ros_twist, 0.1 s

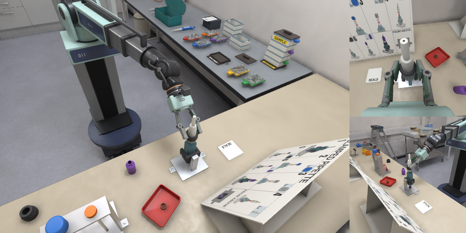R 840 151 187, 83 -4 -56, -7 -100 -2, 41. Base. Camera 1156 -105 681, -59 35 -72, 49 87 3

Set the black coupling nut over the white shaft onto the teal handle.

twist: {linear: {x: 0.001, y: -0.001, z: -0.009}, angular: {x: 0.00, y: 0.00, z: 0.00}}
gripper: {position: 0.031}
cmd_vel: {linear: {x: 0.000, y: 0.000}, angular: {z: 0.00}}
